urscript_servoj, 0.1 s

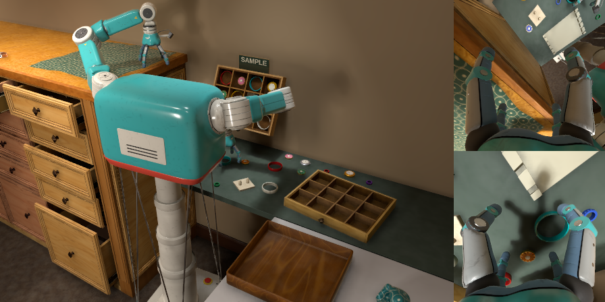R joints 77 29 -98 100 75 -66 89, 368 -74 48, -1 0 -100, 100 2 -1, 111, tips 0 -62 123, 63 0 123, 0 63 123, -62 0 123. L joints 98 76 -60 106 -63 109 -31, 386 289 461, 0 0 -100, 0 -100 0, 126, tips 0 73 123, 73 0 123, 0 -73 123, -73 0 123. Torso joints 539. Base. Camera -1083 -797 1021, 78 38 -50, 43 -90 -2
servoj([1.3422, 0.5011, -1.7019, 1.7473, 1.3138, -1.1432, 1.5586]) # right
rq_move(30) # right
set_thumb([0.000, -0.062, 0.123]) # right
set_index([0.063, 0.000, 0.123]) # right
set_middle([0.000, 0.063, 0.123]) # right
set_ring([-0.062, 0.000, 0.123]) # right
servoj([1.7036, 1.3179, -1.0450, 1.8581, -1.1048, 1.8999, -0.5434]) # left
rq_move(0) # left
set_thumb([0.000, 0.073, 0.123]) # left
set_index([0.073, 0.000, 0.123]) # left
set_middle([0.000, -0.073, 0.123]) # left
set_ring([-0.073, 0.000, 0.123]) # left
set_torso([0.539])
set_base([0.000, 0.000, 0.0000])

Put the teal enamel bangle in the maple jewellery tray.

servoj([1.3273, 0.4933, -1.7086, 1.7260, 1.3031, -1.1331, 1.5489]) # right
set_index([0.062, 0.000, 0.124]) # right
set_middle([0.000, 0.062, 0.124]) # right
set_base([0.000, 0.000, -0.0002])
